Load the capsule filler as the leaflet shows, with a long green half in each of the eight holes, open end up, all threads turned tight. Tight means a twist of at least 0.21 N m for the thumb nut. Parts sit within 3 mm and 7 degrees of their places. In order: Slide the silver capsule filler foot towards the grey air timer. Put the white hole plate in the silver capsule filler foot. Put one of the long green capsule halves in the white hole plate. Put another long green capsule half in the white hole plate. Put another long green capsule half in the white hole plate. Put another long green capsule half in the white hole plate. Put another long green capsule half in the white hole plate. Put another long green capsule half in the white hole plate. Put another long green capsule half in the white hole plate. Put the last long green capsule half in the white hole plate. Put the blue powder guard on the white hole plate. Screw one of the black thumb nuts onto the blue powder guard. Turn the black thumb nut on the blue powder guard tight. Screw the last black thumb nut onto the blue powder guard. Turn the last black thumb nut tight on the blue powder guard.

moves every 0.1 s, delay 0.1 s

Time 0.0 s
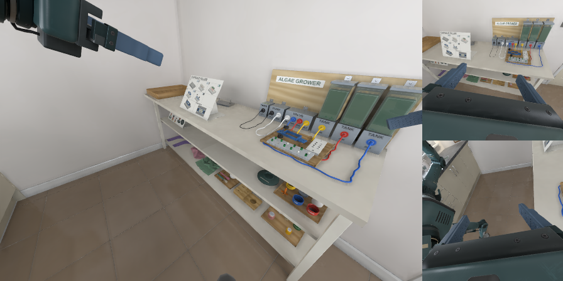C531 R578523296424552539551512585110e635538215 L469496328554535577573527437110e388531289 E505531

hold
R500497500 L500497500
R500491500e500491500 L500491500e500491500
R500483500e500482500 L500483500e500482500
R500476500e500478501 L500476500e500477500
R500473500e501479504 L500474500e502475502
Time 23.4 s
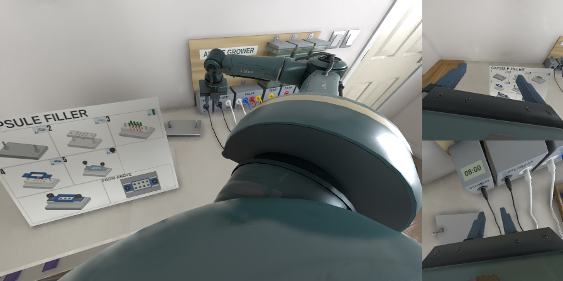C546 R503586396495593537599500512033e576535342 L397490254462535585592527530110e388525167 E446546

B502493426
B503493424
B503493422
B503493424
B502493428
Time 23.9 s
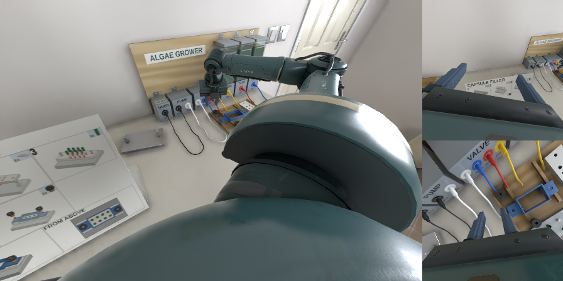C546 R503586396495593537599500512033e577535341 L397490254462535585592527530110e388525168 E446546

R500500500 B502494433
B502495439
B502495446
B502496456
B502497467
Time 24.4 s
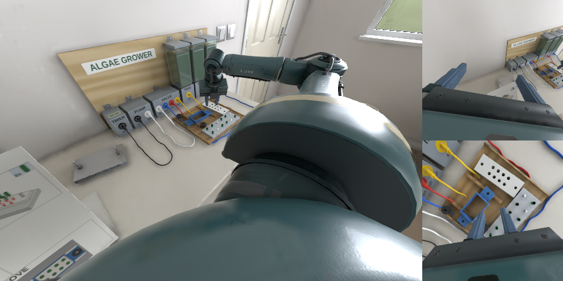C546 R503586396495593537599500512033e575535342 L397490254462535585592527530110e388525166 E446546

B501498478
B500499490
hold
hold
hold
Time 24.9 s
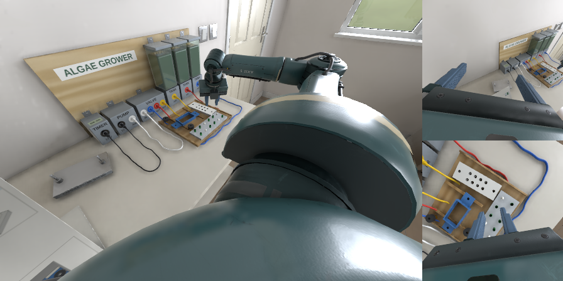C546 R503586396495593537599500512033e573535343 L397490254462535585592527530110e389525164 E446546

hold
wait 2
E504500
E523498
E553495
E581492
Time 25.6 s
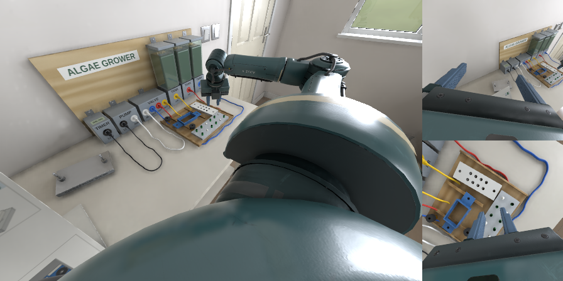C546 R512586395497593537600500507033e579535339 L399490259466535587593527525110e386525170 E449546

E594491
E585492
E557495
hold
hold
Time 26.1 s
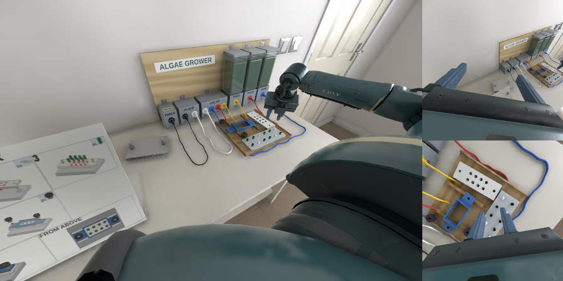C543 R578587376512593535594500467033e617536298 L419490297504535594595527486110e372526220 E473544

hold
hold
hold
hold
R501500509501496500504
R502501518502491500510
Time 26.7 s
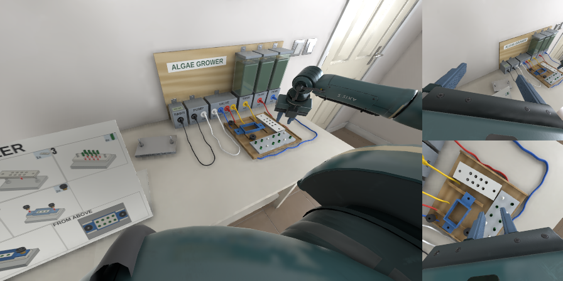C543 R581587376512593536594500467037e618537296 L421491299506535593595527484110e372526223 E474543

R502501526502487500500
R502501530502484500506
R502501530503483500500
R502501527503483500506
R501501524503483500500
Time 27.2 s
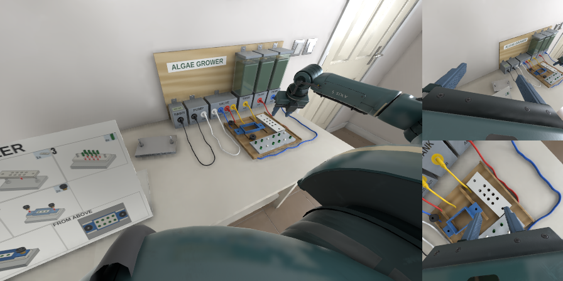C543 R583588391501591542600501495055e615541301 L421491299506535593595527484110e372526223 E474543

R499500521504483500506
R498500518504483500500
R498500515503483500506
R498501512503483500500
R496501509503483500504
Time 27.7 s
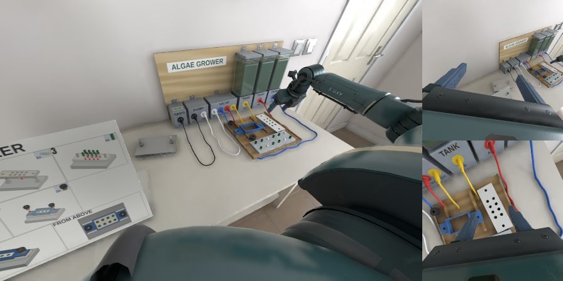C543 R582588401487588545596501527067e612545305 L421491299506535593595527484110e372526223 E474543

R496505505503485500500
R497509504502487500500
R499514502501492500500
R499516501
R500511499
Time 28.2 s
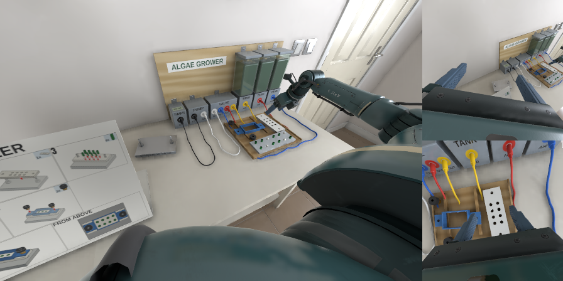C543 R580593403478587545589499545071e611547305 L421491299506535593595527484110e372526223 E474543

hold
R500500500
hold
hold
hold
R500507501
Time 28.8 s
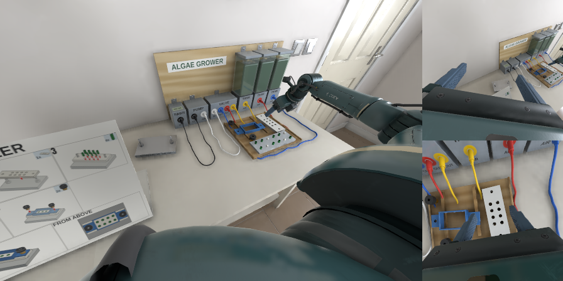C543 R580594403478587545589499545071e611547306 L421491299506535593595527484110e372526223 E474543

R501515503500500501496
R501520504
R501521504
R500519502
R501515501500500501497
